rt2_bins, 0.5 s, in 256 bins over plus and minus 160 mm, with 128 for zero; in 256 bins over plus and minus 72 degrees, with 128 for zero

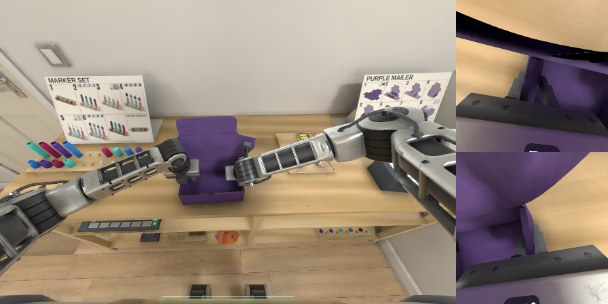R 458 -43 824, 51 4 -86, 9 -100 0, 9. L 433 155 827, 21 3 -98, 8 -100 -1, 31. Base. Head 0 49. Camera 117 0 1341, 66 0 -75, 0 -100 0

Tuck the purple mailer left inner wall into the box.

0 128 128 128 128 128 128 240 127 137 133 128 128 128 211 128 128 128 128 128
